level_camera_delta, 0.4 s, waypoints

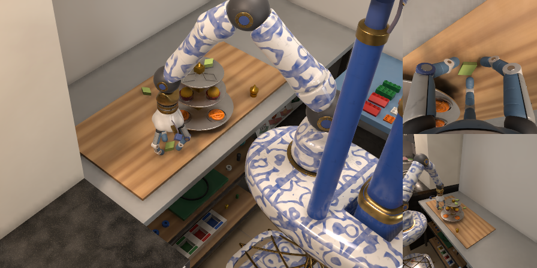R -58 1159 1114, 0 100 -1, -99 0 15, 46, tips 0 -30 147, 27 15 147, -27 16 147. Base. Camera 1188, 3 71 71, 100 -4 0

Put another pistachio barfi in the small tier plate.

R500502500500500500487t500509500i492496500m508495500 B500500500
